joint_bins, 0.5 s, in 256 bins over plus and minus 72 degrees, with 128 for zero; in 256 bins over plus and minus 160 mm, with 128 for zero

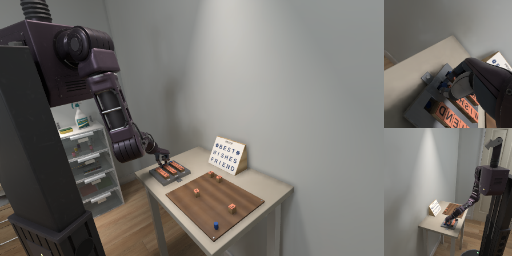R joints -5 13 -34 91 -28 -63 68, 377 -110 26, 1 -3 -100, 92 -39 2, 4, tips 13 26 104, 14 49 106, 5 38 54, -9 35 48, -18 34 44. Torso joints 893. Base. Camera -355 -658 491, 85 42 -30, 41 -91 -11

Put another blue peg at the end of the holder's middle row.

128 128 128 128 128 128 128 39 128 116 130 127 140 131 128 128 128 128 128 128 128 128 128 128 128 128 128
